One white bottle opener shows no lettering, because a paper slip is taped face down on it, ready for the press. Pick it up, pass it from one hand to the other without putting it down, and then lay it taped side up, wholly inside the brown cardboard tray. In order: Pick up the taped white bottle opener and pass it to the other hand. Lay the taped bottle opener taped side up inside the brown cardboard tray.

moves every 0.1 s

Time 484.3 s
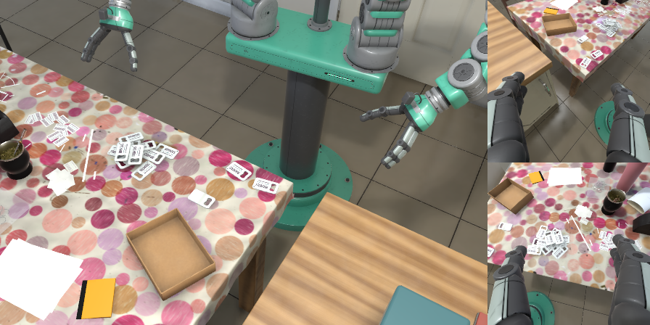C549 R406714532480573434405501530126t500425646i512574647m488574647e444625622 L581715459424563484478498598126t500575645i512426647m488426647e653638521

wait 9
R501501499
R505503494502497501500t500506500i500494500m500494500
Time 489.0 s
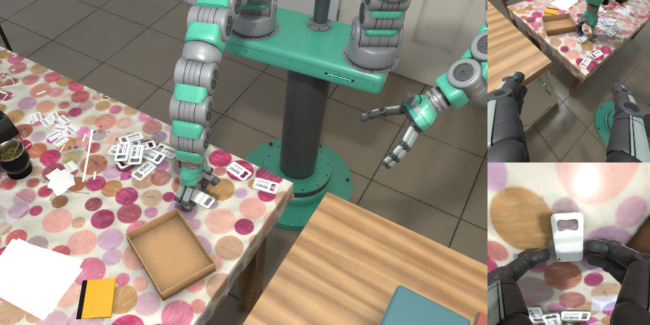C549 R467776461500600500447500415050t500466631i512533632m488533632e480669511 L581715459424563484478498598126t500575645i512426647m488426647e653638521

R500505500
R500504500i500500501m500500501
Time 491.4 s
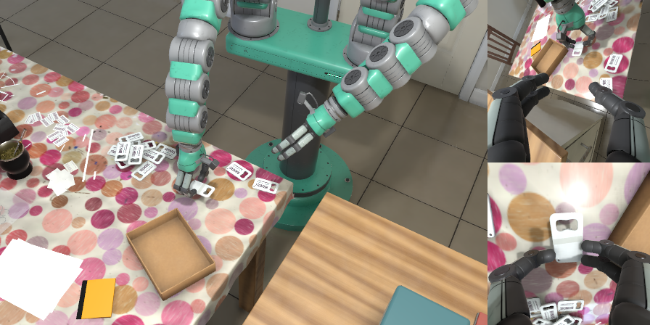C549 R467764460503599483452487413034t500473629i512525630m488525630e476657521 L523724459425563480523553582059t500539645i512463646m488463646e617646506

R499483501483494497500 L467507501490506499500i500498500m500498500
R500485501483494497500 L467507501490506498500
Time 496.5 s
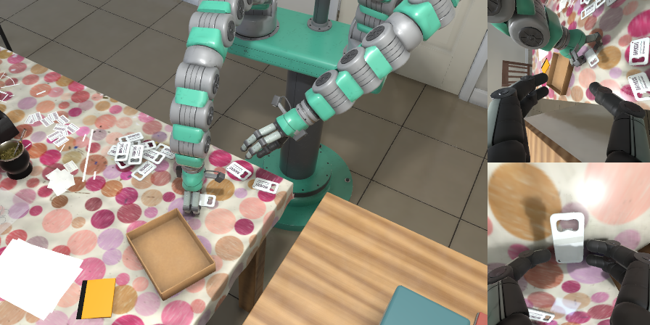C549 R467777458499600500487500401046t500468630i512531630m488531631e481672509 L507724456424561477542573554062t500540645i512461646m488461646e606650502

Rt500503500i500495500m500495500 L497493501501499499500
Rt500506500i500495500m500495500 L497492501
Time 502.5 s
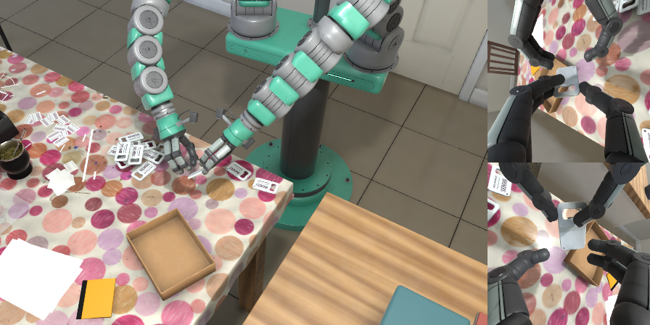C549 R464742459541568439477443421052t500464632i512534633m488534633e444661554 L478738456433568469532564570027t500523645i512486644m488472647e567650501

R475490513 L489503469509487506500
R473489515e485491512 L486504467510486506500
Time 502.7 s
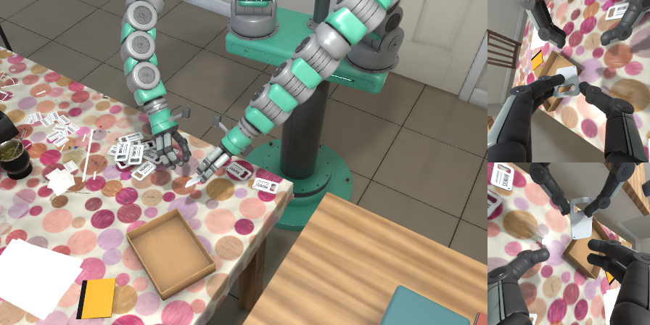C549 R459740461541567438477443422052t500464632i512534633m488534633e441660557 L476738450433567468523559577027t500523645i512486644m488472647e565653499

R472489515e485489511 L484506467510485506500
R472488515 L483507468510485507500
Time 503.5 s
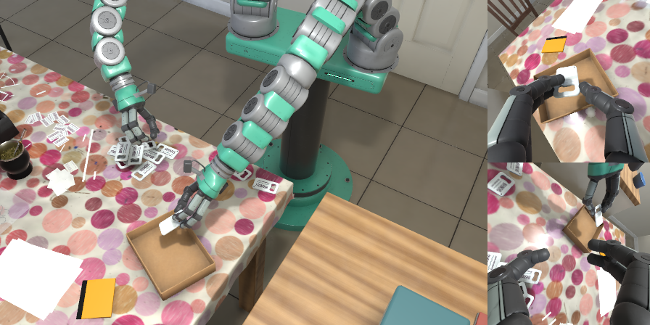C549 R438731473541567439477443421052t500464632i512534633m488534633e431654567 L461746422436566462477531592027t500523645i512486644m488472647e540669492

R494497503 L484513475509487506500
L488515481508489505500
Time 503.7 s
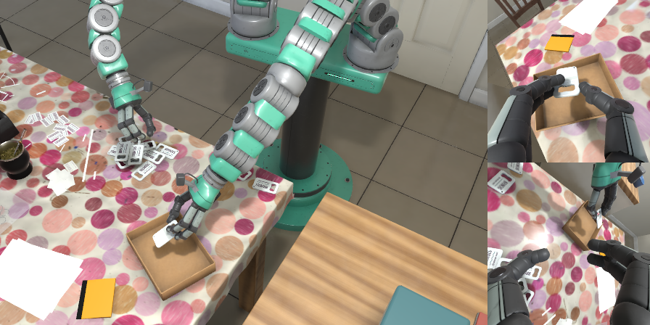C549 R436730474541568439477443421052t500464632i512534633m488534633e431654568 L457748416437566460467523591027t500523645i512486644m488472647e535674490

L492514487505491504500
L495511493503493503500
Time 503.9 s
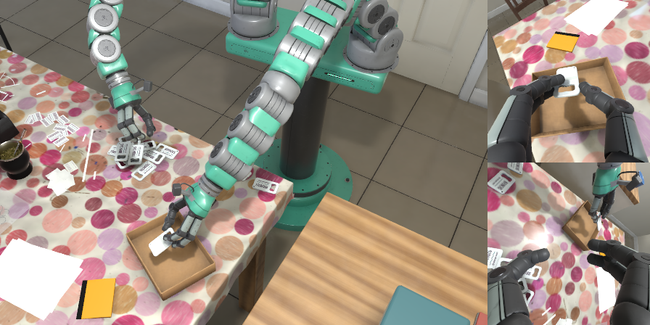C549 R436730474541568439477443421052t500464632i512534633m488534633e431654568 L455752413437566459460518590027t500523645i512486644m488472647e531678489

L498506496
L500503499500499501500
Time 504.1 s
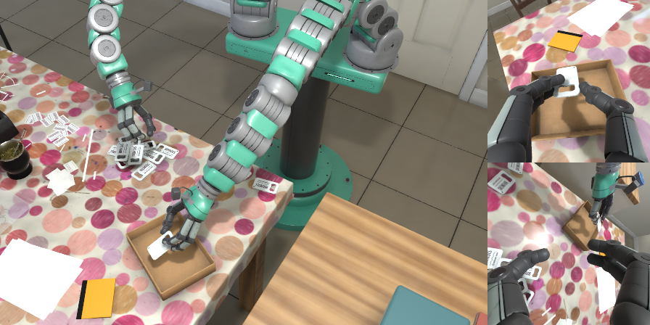C549 R436730474541568439477443421052t500464632i512534633m488534633e431654568 L455753412438566458457516589027t500523645i512486644m488472647e530680489

hold
hold
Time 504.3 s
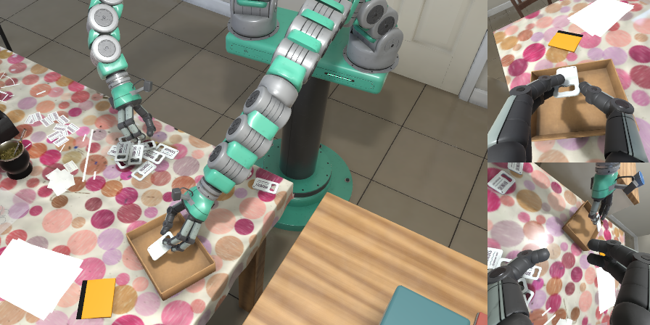C549 R436730473541568439477443421052t500464632i512534633m488534633e431654568 L455753412437566458457516589027t500523645i512486644m488472647e531680489

L500508501
L499517502t500490498i500499500m500517495
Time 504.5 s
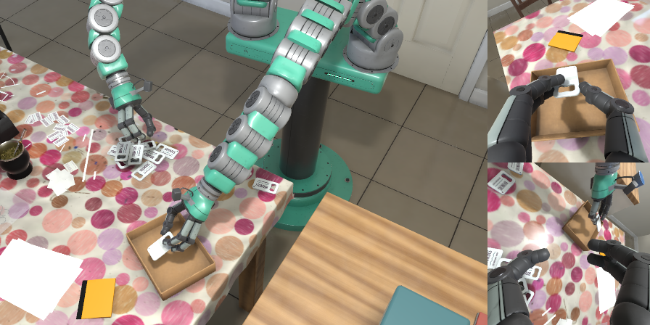C549 R436730474541568439477443421052t500464632i512534633m488534633e431654568 L455754413437566458457516589027t500523645i512486644m488472647e530681489

L499524503
L499526503
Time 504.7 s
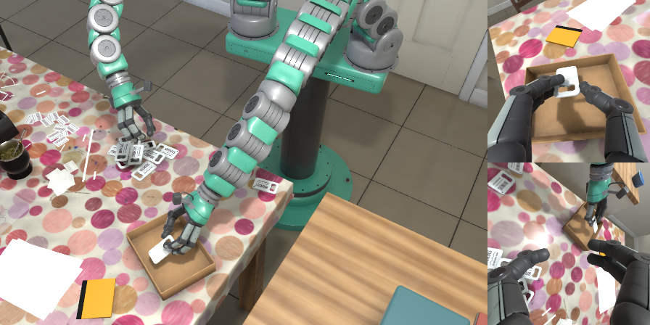C549 R436730474541568439477443421052t500464632i512534633m488534633e431654568 L455759413438566458457516589028t500524645i512486644m488472647e529685490

L500523502
L499518501t500491497m500514496
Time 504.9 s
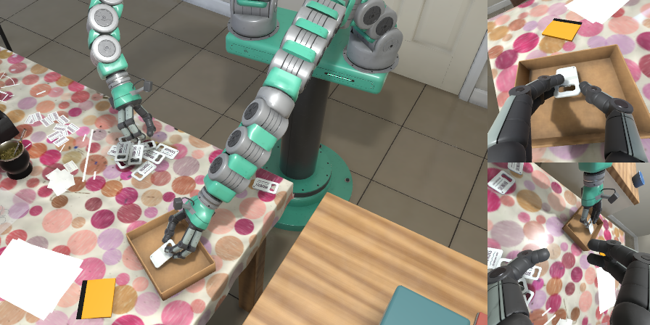C549 R436730474541568439477443421052t500464632i512534633m488534633e431654568 L455765414437566458457516589028t500524646i512485644m488472647e528689490

L500514501i500499500
L500511501500501500500
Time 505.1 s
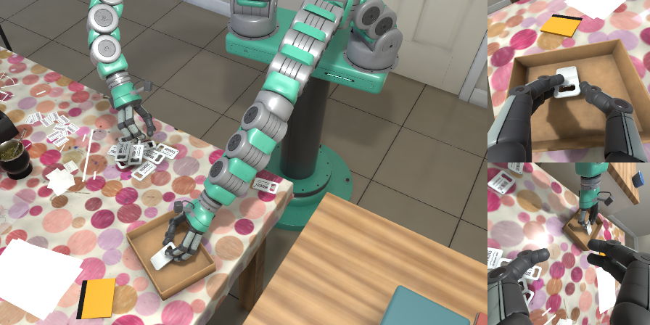C549 R436730474541568439477443421052t500464632i512534633m488534633e431654568 L455767413437566458457516589028t500524646i512485644m488472647e528691490

L500509501t500492498m500515496
L500507500
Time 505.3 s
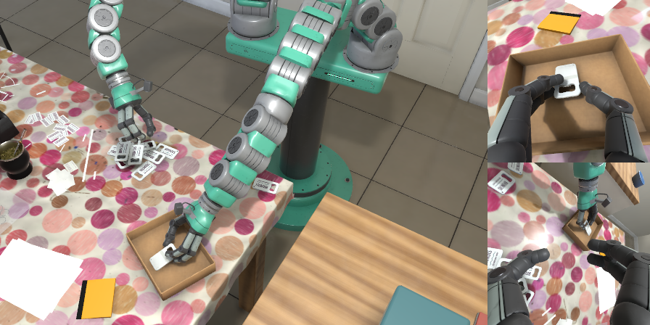C549 R436730474541568439477443421052t500464632i512534633m488534633e431654568 L454769414437566459458516589028t500524646i512485644m488472647e527693490

Lt500491497m500516496
hold
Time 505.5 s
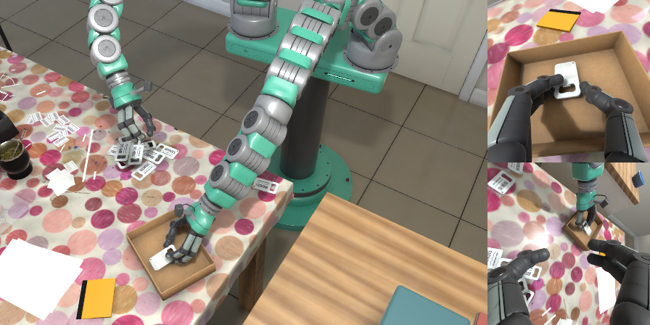C549 R436730474541568439477443421052t500464632i512534633m488534633e431654568 L455770414437566459458516589029t500524646i512484644m488473647e527694490

hold
L500500500
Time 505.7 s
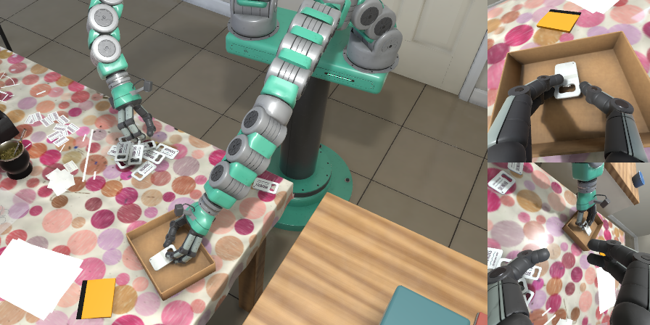C549 R436730474541568439477443421052t500464632i512534633m488534633e431654568 L455770414437566458458516589028t500524645i512484644m488473647e527694490

Lt500493498m500512497
Lt500497499m500504499
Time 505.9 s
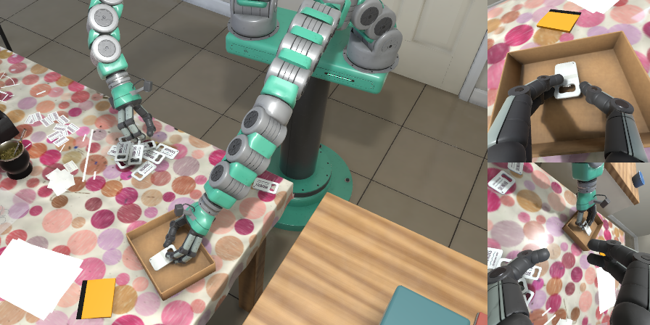C549 R436730474541568439477443421052t500464632i512534633m488534633e431654568 L455770414437566458458516589029t500524645i512484644m488473647e527694490

Lt500501500m500499500
Lt500501500i500498500m500499500
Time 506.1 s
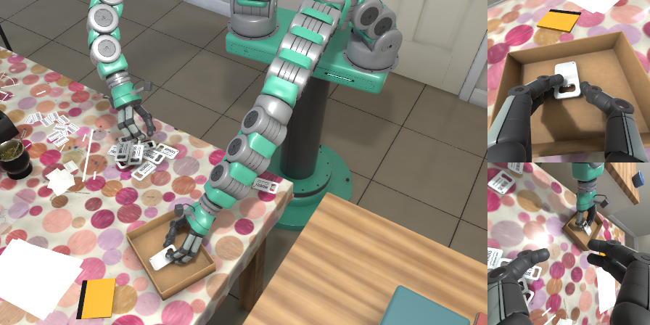C549 R436730474541568439477443421052t500464632i512534633m488534633e431654568 L455770414437566458458516589030t500525645i512484644m488471647e527694490

Lt500502500i500497500m500498500
Lt500502500i500496500m500498500
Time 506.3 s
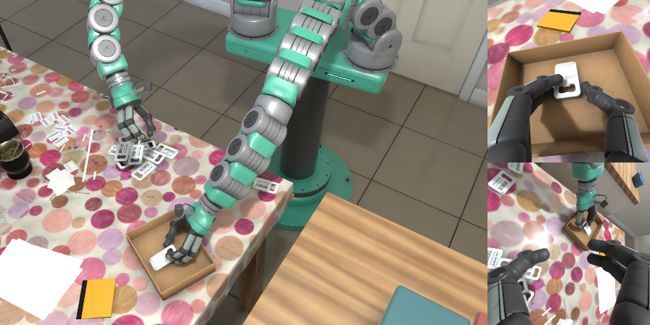C549 R436730474541568439477443421052t500464632i512534633m488534633e431654568 L455770414437566458458516589032t500526646i512483644m488470647e527694490

Lt500506500i500492501m500495500
Lt500508500i500486502m500493500
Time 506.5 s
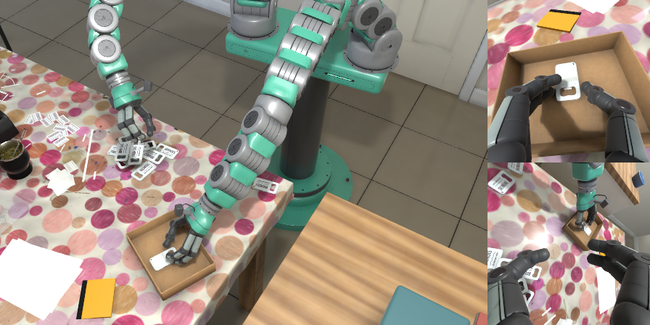C549 R436730474541568439477443421052t500464632i512534633m488534633e431654568 L455770414437566458458516589036t500528646i512480645m488469647e527694490

Lt500507500i500487502m500495500
Li500490501m500499500
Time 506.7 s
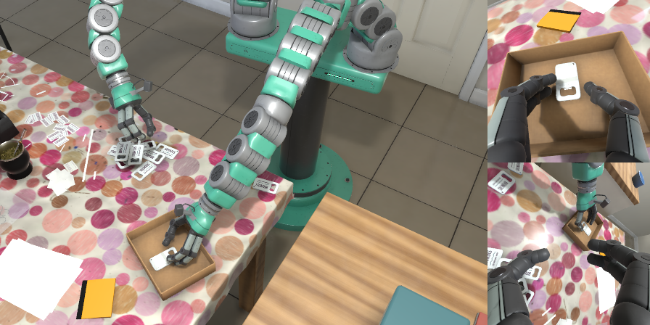C549 R436730474541568439477443421052t500464632i512534633m488534633e431654568 L455770414437566458458516589048t500533646i512472646m488465647e527694490

hold
Li500497500
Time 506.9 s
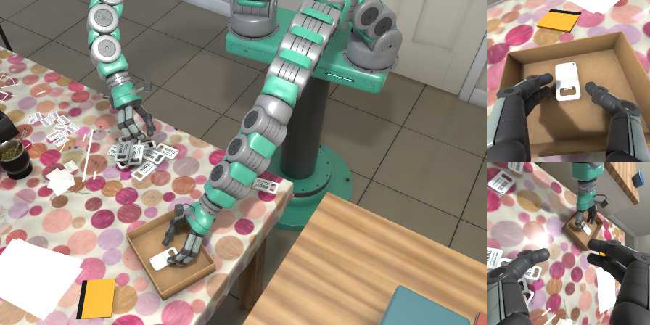C549 R436730474541568439477443421052t500464632i512534633m488534633e431654568 L455770414437566458458516589051t500534646i512467646m488465647e527694490

L500499500
L502491501t500501500
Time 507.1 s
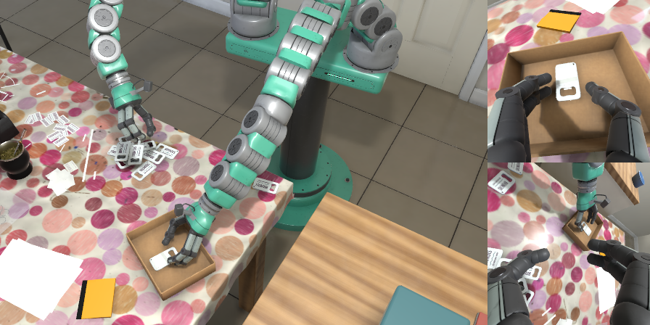C549 R436730474541568439477443421052t500464632i512534633m488534633e431654568 L455770414437566458458516589051t500535646i512467646m488465647e527694490

L505482503
L509472506
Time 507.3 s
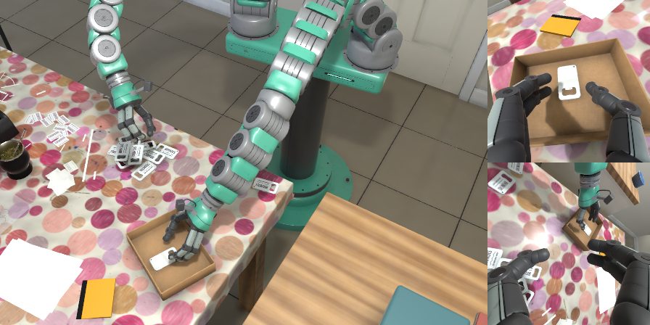C549 R436730474541568439477443421052t500464632i512534633m488534633e431654567 L456765415437566458458516589052t500535646i512466646m488465647e529690490

L514466509
L520461513
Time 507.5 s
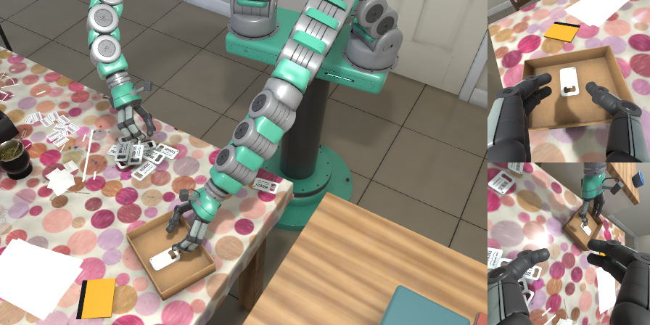C549 R436730474541568439477443421052t500464632i512534633m488534633e431654567 L459758417437565458458516589052t500535646i512466646m488465647e533681490

L524464515
L528466519
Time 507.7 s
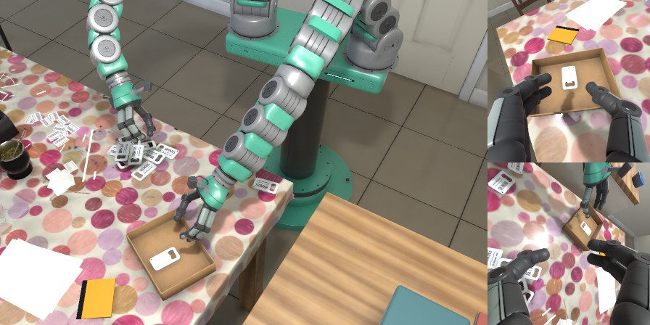C549 R436730474541568439477443421052t500464632i512534633m488534633e431654567 L465749421437565458458517589052t500535646i512466646m488465647e541672491

L532466521
L533470521
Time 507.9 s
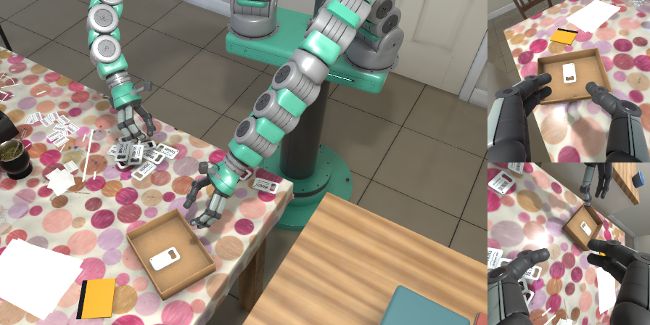C549 R436730474541568439477443421052t500464632i512534633m488534633e431654567 L472743426437565458458517589052t500535646i512466646m488466647e549663492

L531476519
L525483515
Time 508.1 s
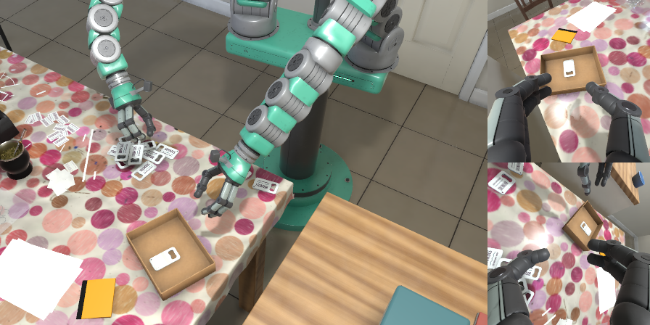C549 R436730474541568439477443421052t500464632i512534633m488534633e431654567 L478737429437565457457517589052t500535646i512466646m488466647e557656494

L518488511
L510495507
